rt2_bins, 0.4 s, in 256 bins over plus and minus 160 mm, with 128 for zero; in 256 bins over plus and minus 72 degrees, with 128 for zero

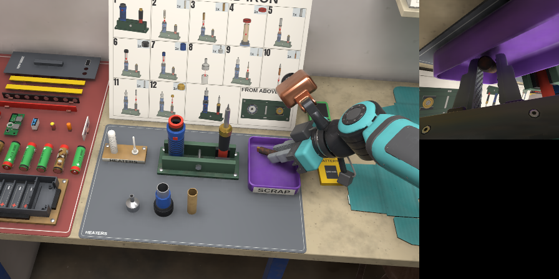R 676 -148 25, 61 25 -75, -38 92 0, 17. Camera 291 373 814, 49 -42 -77, -60 -80 5

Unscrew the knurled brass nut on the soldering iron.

0 128 128 129 128 128 128 198
